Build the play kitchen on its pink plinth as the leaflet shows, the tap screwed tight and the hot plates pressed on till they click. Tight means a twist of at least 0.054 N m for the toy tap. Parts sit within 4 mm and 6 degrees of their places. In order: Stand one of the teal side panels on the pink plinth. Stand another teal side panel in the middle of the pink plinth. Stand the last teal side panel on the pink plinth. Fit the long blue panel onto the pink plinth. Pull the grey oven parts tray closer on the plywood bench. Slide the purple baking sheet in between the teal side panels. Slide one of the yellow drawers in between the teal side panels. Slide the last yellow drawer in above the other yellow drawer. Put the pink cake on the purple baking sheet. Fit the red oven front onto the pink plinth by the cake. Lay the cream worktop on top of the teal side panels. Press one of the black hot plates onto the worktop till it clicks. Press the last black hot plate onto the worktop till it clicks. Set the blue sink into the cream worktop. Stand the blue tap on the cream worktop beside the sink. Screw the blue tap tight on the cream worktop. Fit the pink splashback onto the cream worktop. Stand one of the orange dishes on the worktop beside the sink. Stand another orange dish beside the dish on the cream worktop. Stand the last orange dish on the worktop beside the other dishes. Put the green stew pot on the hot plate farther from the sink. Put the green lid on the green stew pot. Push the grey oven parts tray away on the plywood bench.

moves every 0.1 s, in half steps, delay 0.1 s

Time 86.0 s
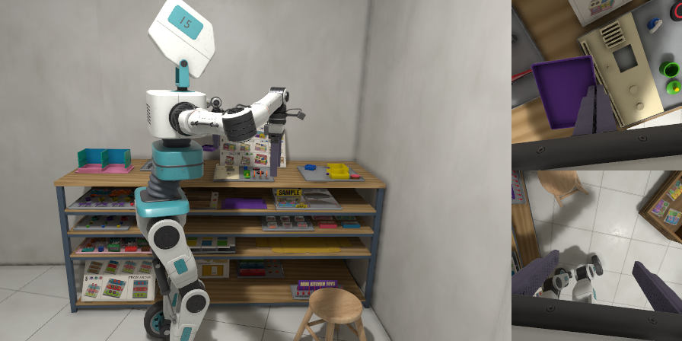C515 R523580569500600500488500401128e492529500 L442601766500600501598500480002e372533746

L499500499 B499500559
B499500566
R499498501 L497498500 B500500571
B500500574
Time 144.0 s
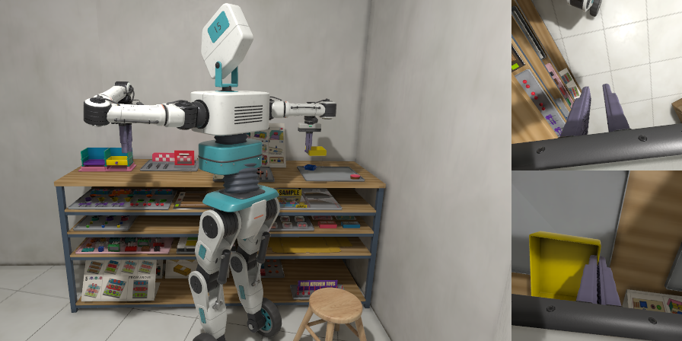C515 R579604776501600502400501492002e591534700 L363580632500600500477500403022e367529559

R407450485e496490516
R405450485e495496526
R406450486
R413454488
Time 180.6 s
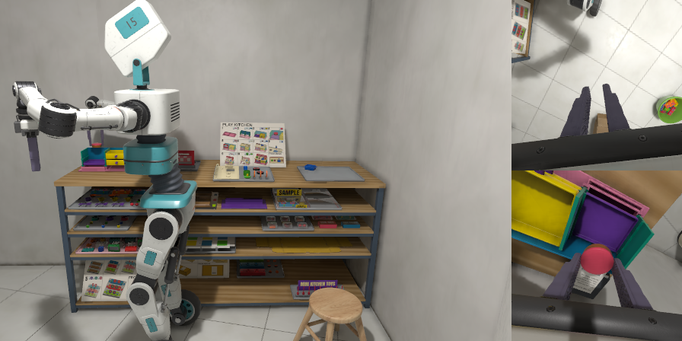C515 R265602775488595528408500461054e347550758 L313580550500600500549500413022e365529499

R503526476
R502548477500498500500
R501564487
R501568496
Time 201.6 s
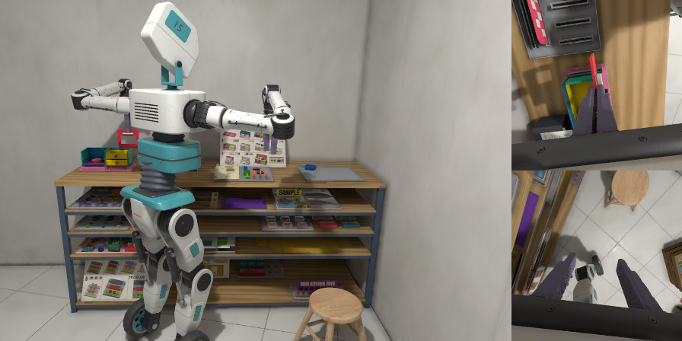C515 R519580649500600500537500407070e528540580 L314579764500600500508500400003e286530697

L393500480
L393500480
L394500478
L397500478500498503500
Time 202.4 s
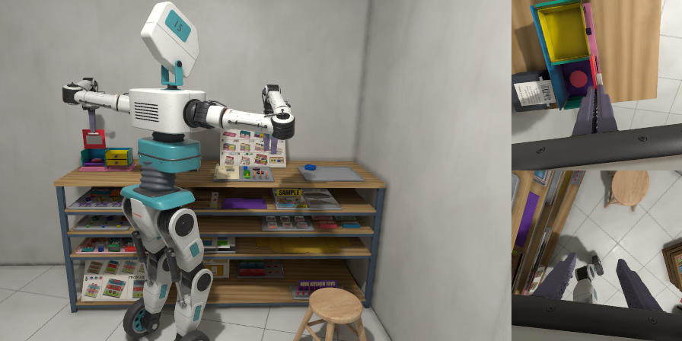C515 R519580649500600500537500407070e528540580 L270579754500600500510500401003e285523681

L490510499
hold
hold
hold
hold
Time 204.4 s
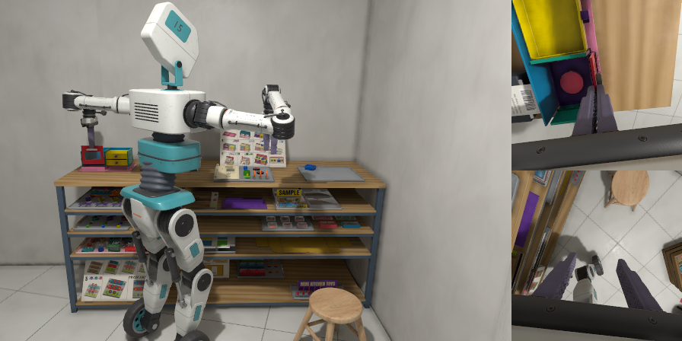C515 R519580649500600500537500407070e528540580 L268603754499600500511500401003e284531681

hold
hold
hold
L500506500
L500512497
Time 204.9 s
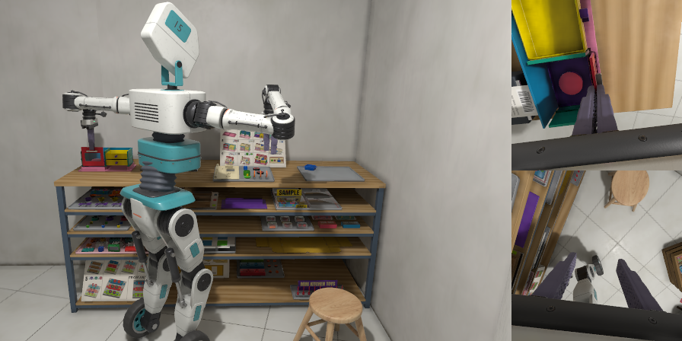C515 R519580649500600500537500407070e528540580 L267605754499600500511500401003e284531681

L499516499
L500516500
L500518500
L500518500
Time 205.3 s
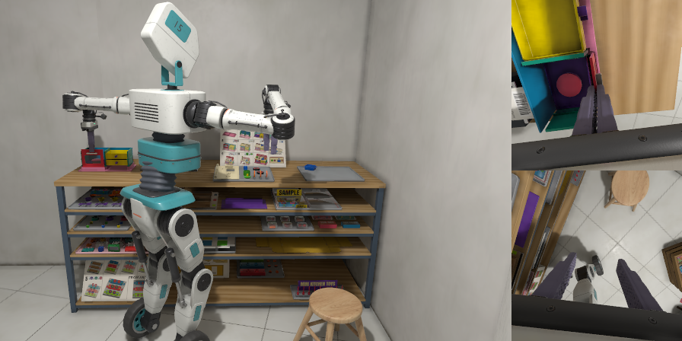C515 R519580649500600500537500407070e528540580 L267608754499600500511500401003e284532681

L500514500
L500510500
hold
hold
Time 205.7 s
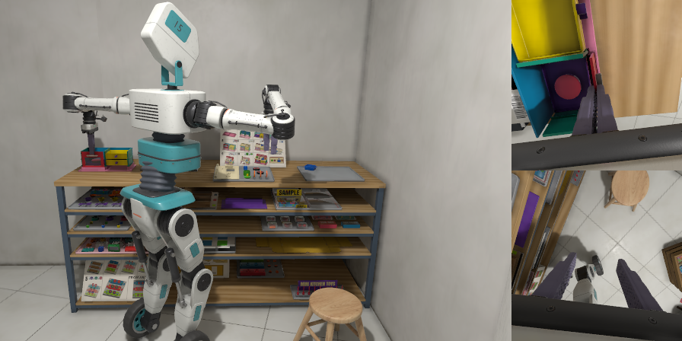C515 R519580649500600500537500407070e528540580 L267611754499600500511500401003e284533681

L500502500500500500523
hold
hold
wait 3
L500498500
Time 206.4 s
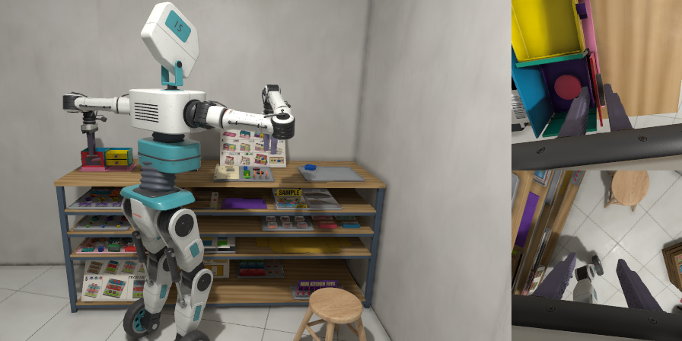C515 R519580649500600500537500407070e528540580 L267611754499600500511500401026e284533681

L500488500
L503474500500500500504e500500494
L517462499500496500500
L537458499500490500500
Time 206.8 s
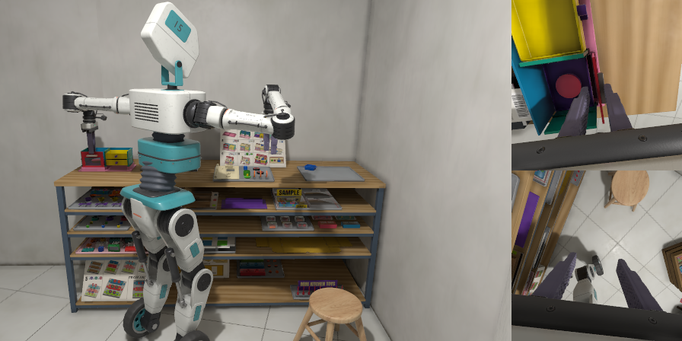C515 R519580649500600500537500407070e528540580 L268608754499600500511500401026e284533681

L566474496500484500500
L592492495500478500500
L603498495500474500500e500500497
L606500495499474499500
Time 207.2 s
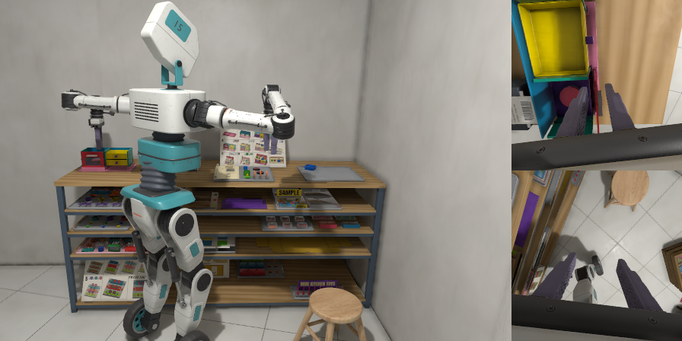C515 R519580649500600500537500407070e528540580 L281603754499600500523501403030e284530679

L605502496500474497500
L605502496500474497500
L606500495500474497500e503500532
L605500496500474497500e503504538
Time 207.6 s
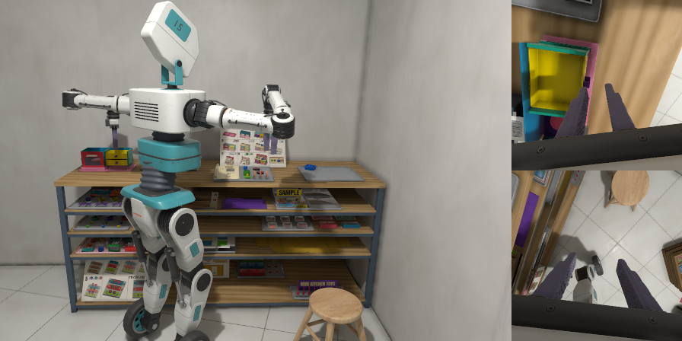C515 R519580649500600500537500407070e528540580 L305603753499600500542501409030e284529681

L605504496500474500500e505506551
L605508496500474500500e506508558
L605514496500476497500
L603518495500476497500
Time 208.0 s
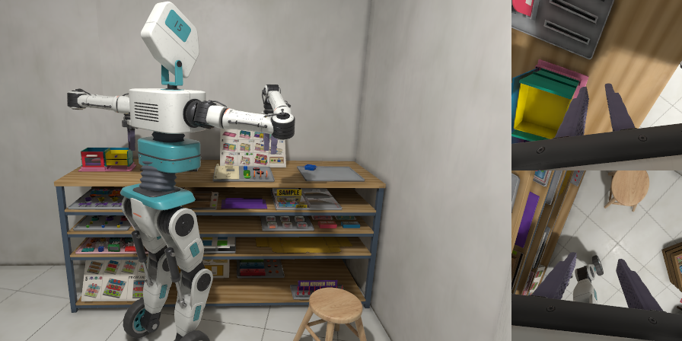C515 R519580649500600500537500407070e528540580 L328603753499600500559501419030e285530693

L602518496501474499500
L602518496501474499500
L603516495500474497500
L605516496500474497500
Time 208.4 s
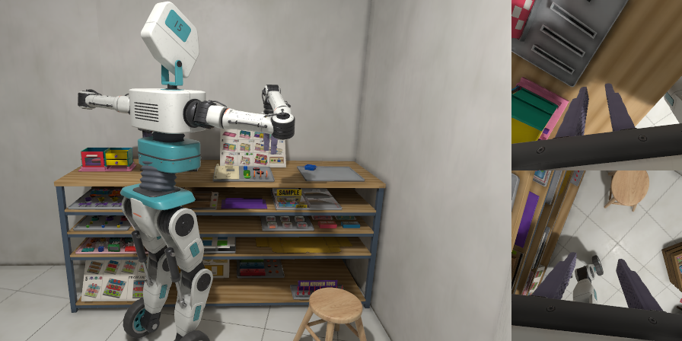C515 R519580649500600500537500407070e528540580 L351607753499600500573501432030e290531711

L605518496499474499500
L602518496500474500500
L602516496501474499500
L603516495501474499500
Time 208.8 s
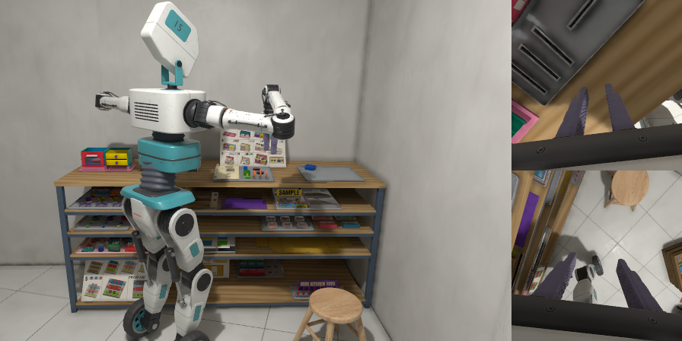C515 R519580649500600500537500407070e528540580 L374611752499600500585501447030e303535732

L602518496501474499500
L602518496500476497500e596514559
L603516498500476497500
L603516498501474499500
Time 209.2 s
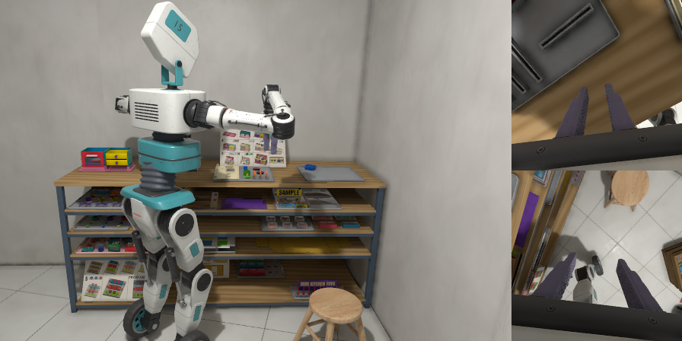C515 R519580649500600500537500407070e528540580 L397615752499600500594501465030e323539748

L603518495501474499500
L603518495501476499500
L603516495501476499500
L602516496500474497500
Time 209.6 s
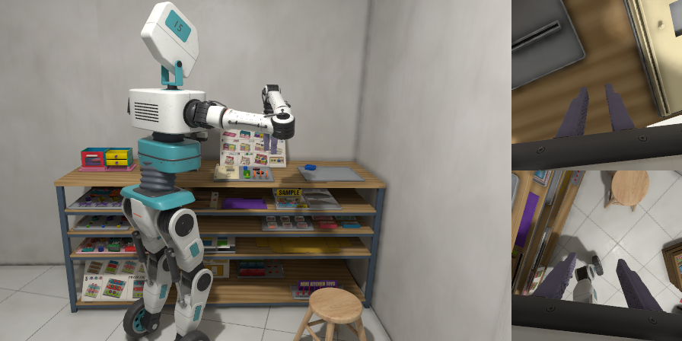C515 R519580649500600500537500407070e528540580 L420619752499600500599501484030e346543757

L593516497500476497500
L582514497501480499500
L558510499501486499500
L535506500501492499500
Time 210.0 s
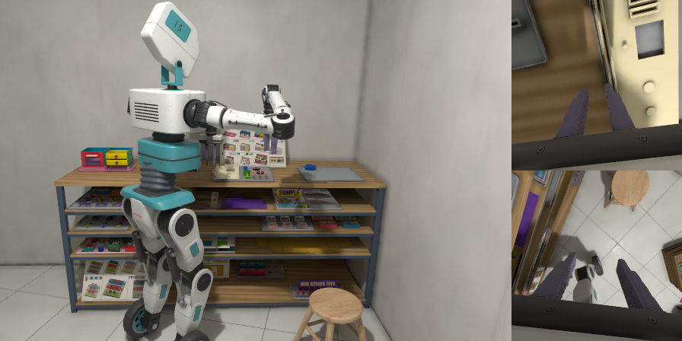C515 R519580649500600500537500407070e528540580 L441623751499600500600501502030e367547757

L516502501
hold
hold
L500500500
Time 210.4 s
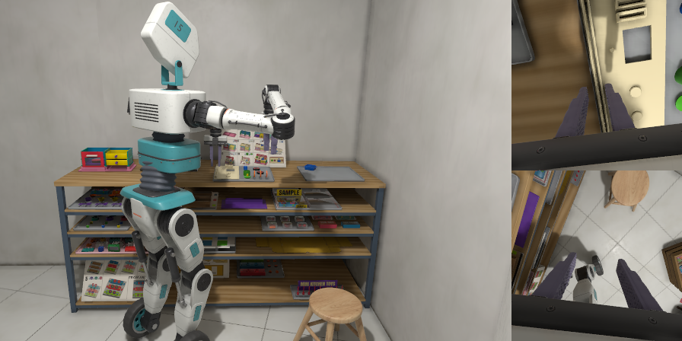C515 R519580649500600500537500407070e528540580 L446623751500600500600500505030e371548757

hold
L500504503
L502512510
L503522514500498500500
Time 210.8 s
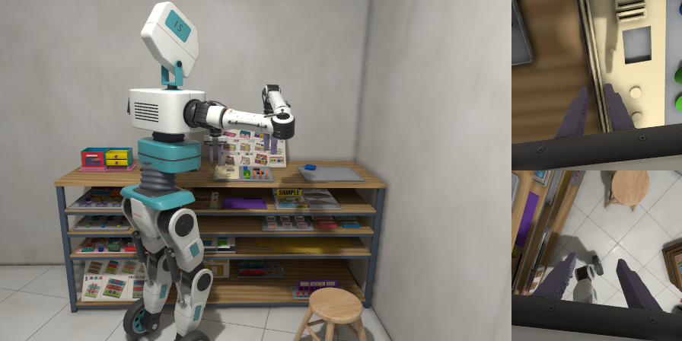C515 R519580649500600500537500407070e528540580 L446624752500600500600500505030e371548757

L505532515e508508497
L505534513e508508497
L503528506
L500518500
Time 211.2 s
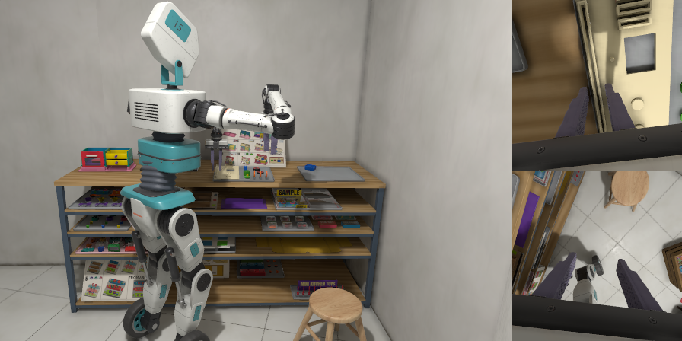C515 R519580649500600500537500407070e528540580 L447631755500600500600500506030e373550756

L500508500
hold
hold
L500500500500500500470
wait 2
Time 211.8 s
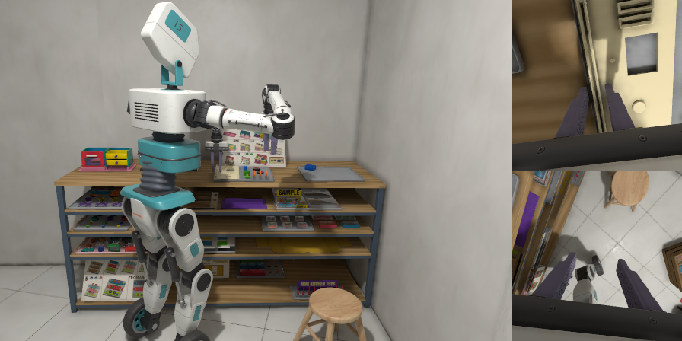C515 R519580649500600500537500407070e528540580 L447632755500600500600500506030e373551756

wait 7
L499500499
hold
hold
hold
L500486500
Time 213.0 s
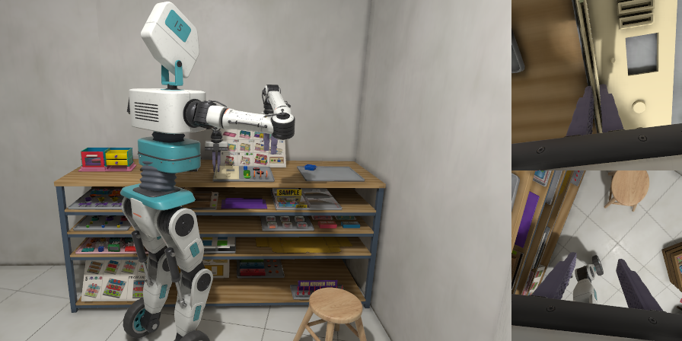C515 R519580649500600500537500407070e528540580 L447632755500600500600500506012e373551756

L496470499
L476454502501506499500
L449446505501514499500
L422454507499522499500
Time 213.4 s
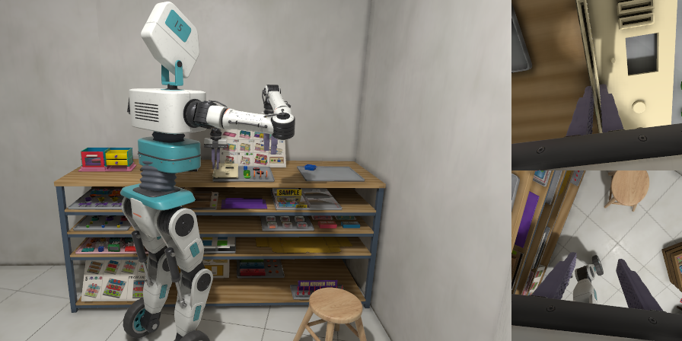C515 R519580649500600500537500407070e528540580 L444627755499600501600500504012e370548757

L403470508497526500500
L393478510499528501500
L393478510500528500500
L394478508500528500500
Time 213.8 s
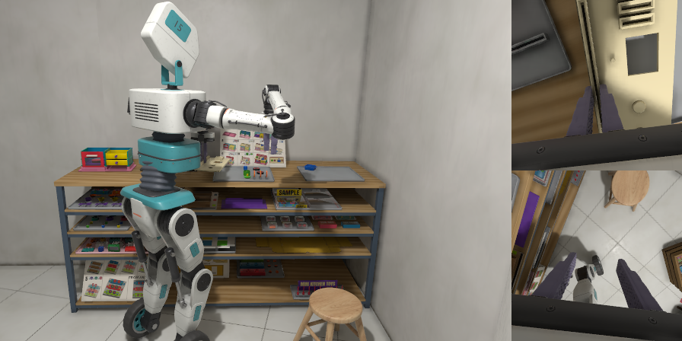C515 R519580649500600500537500407070e528540580 L424619756500600500599500485012e349543757

L394478508499528501500
L393478510499528501500
L391478511500528500500
L390478510500528500500
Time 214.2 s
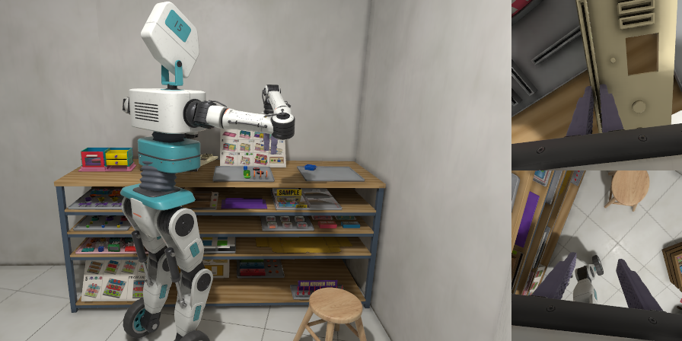C515 R519580649500600500537500407070e528540580 L400615757500600500593500463012e326539750

L391478508499528501500
L393478510499528501500
L394478511500528500500
L393478510500528500500e431486419
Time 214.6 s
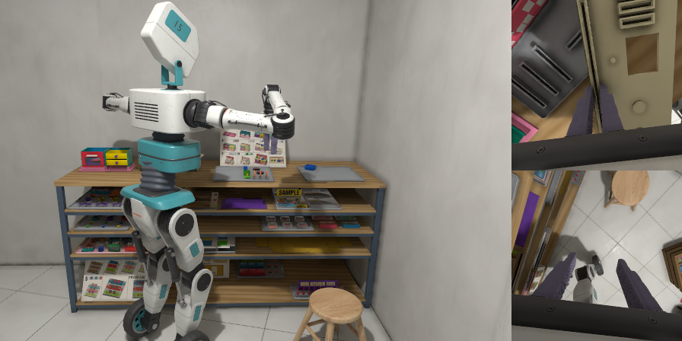C515 R519580649500600500537500407070e528540580 L376610759500600500583500444012e305535734

L394478508499526501500e438494417
L393478510499526501500
L393480510500528500500
L393480510500528500500
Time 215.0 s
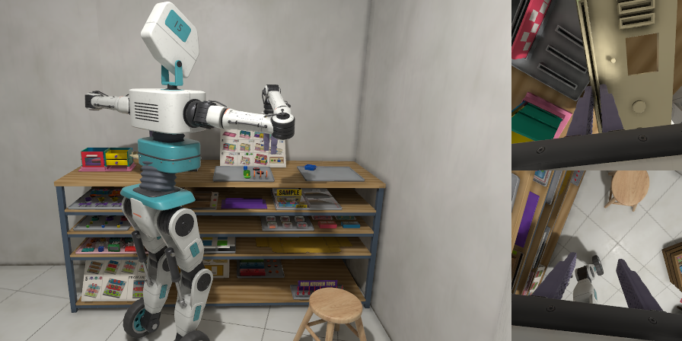C515 R519580649500600500537500407070e528540580 L352605760501600500569500427012e292533715

L393482510500528503500
L393484510500528503500e479498437
L391488508500528500500e487502447
L391492508499530499500e490502455
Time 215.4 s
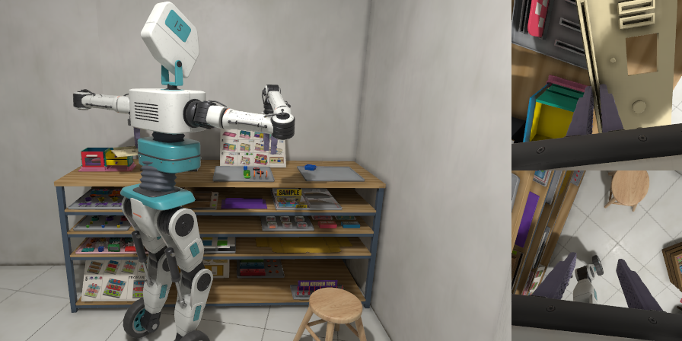C515 R519580649500600500537500407070e528540580 L328601762500600501551501414012e286531699

L391496508499530501500e493498463
L393498510500528503500e495500470
L393496510499528501500e496504480
L398496509500526500500
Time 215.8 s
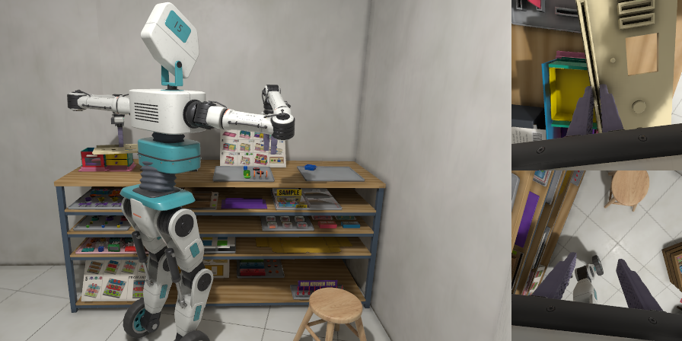C515 R519580649500600500537500407070e528540580 L304601763500600501530500405012e284531690

L410500509500524500500
L435500505500518503500
L462498503500510503500
L483496503499504501500
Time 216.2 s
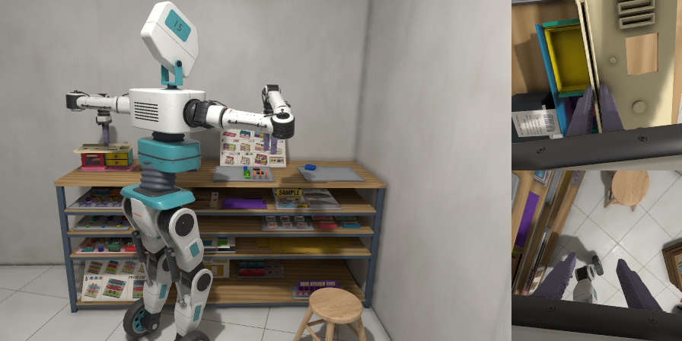C515 R519580649500600500537500407070e528540580 L284601764501600501513501401012e284531689

L496498502
hold
L501498499
hold
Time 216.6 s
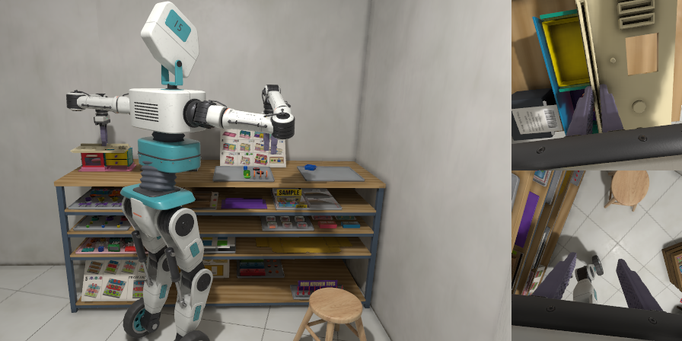C515 R519580649500600500537500407070e528540580 L282600764500600500511500401012e284531689

hold
L500500511
L499500524
L499500545497502500500
L497502562
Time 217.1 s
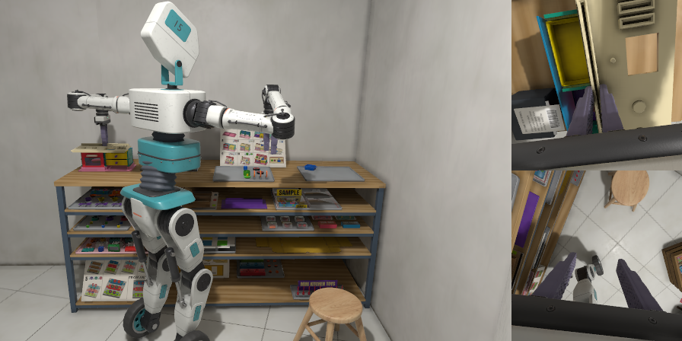C515 R519580649500600500537500407070e528540580 L282601767501600500511500401012e285531692

L497502571e520512570
L495502567
L495500550
L497500530
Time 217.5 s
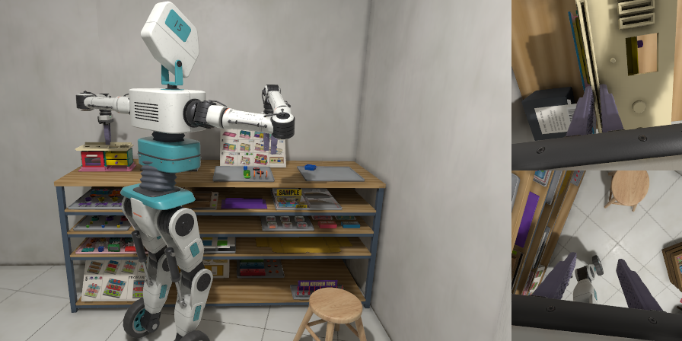C515 R519580649500600500537500407070e528540580 L281601781501600499510499401012e288533707

L501498514
L500498503
L500498500
hold
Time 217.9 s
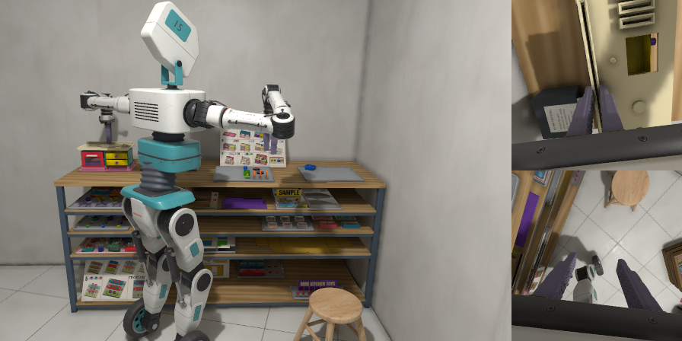C515 R519580649500600500537500407070e528540580 L280602786500600500510500401012e290533711

L500500500
L500506500
L501514499
L501516499
L500514500
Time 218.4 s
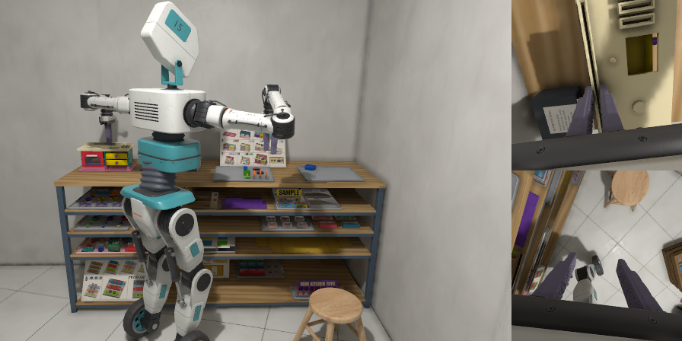C515 R519580649500600500537500407070e528540580 L280603786500600500510500401012e290533711

hold
hold
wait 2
L500500500500500500515
hold
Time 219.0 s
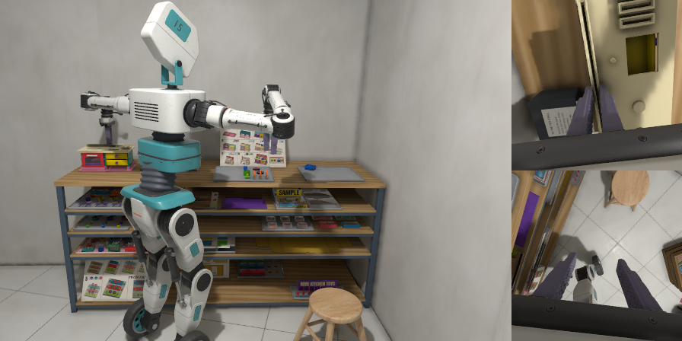C515 R519580649500600500537500407070e528540580 L280605786501600500510500401012e290533712

hold
hold
hold
hold
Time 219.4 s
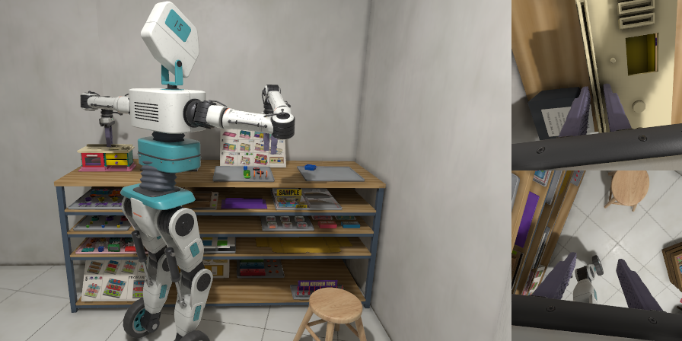C515 R519580649500600500537500407070e528540580 L280605786501600500511500401027e290533712

L500496497
L499486499
L506472500500502500535
L521460501
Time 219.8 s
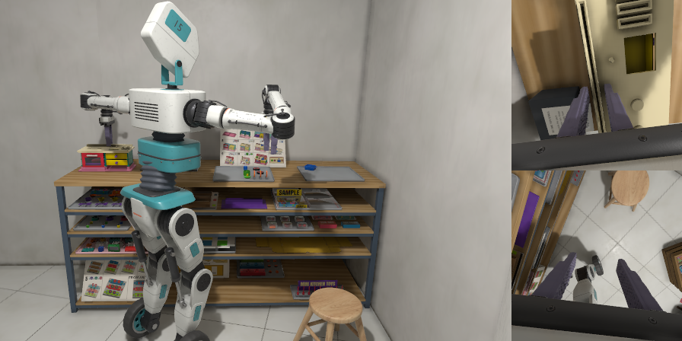C515 R519580649500600500537500407070e528540580 L280603786501600500510500401027e290533711

L547466500500504500500
L575482499500508500500
L590496497500510500500e500506503
L595500498500510500500
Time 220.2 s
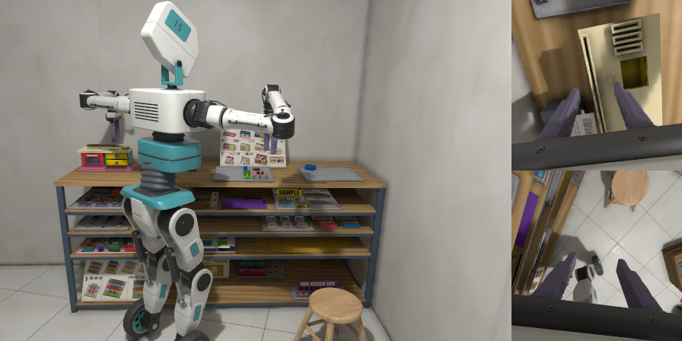C515 R519580649500600500537500407070e528540580 L293597786500600500505500400062e290531711

L589498498500510500500
L579498497499508499500
L561500499499506499500
L540500499
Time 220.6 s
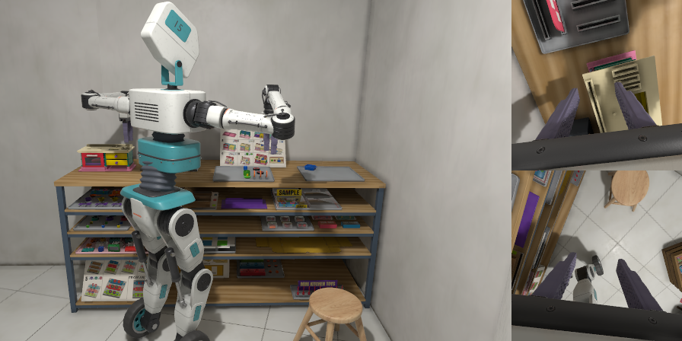C515 R519580649500600500537500407070e528540580 L311597786500600500499500400062e291532713

L523500499
hold
L501500501500502500500
hold
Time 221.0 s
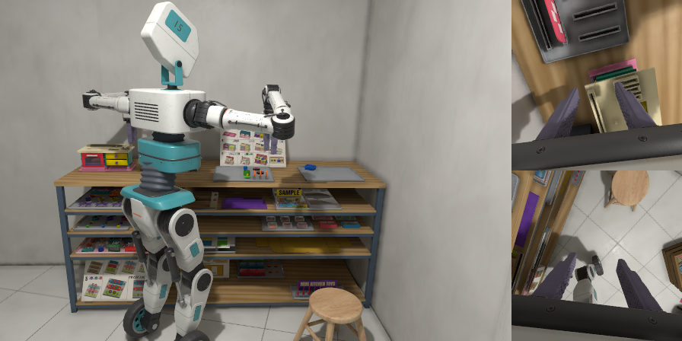C515 R519580649500600500537500407070e528540580 L315597786500600500498500400062e292532715

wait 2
B500500499
B500500492
B500500481
B500500467
